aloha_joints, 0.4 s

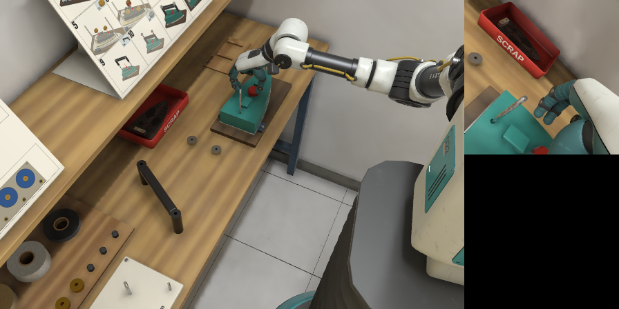R joints 5 42 90 41 -57 1, 466 -483 132, 0 -1 -100, 100 -2 0, 43, tips 15 18 124, 24 76 125, 6 76 125, -10 41 65, -22 40 59. Torso joints 457. Base. Camera 248 431 1035, 17 -59 -79, -96 -29 1
[0.079, 0.741, 1.564, 0.709, -1.003, 0.022, 0.45, 0.015, 0.018, 0.124, 0.024, 0.076, 0.125, 0.006, 0.076, 0.125, -0.010, 0.041, 0.065, -0.022, 0.040, 0.059, 0.457, 0.000, 0.000, 0.000]

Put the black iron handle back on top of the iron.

[0.200, 0.521, 1.659, 0.629, -1.217, -0.203, 0.45, 0.015, 0.018, 0.124, 0.024, 0.076, 0.125, 0.006, 0.075, 0.125, -0.010, 0.041, 0.066, -0.021, 0.039, 0.059, 0.457, 0.000, 0.000, 0.000]
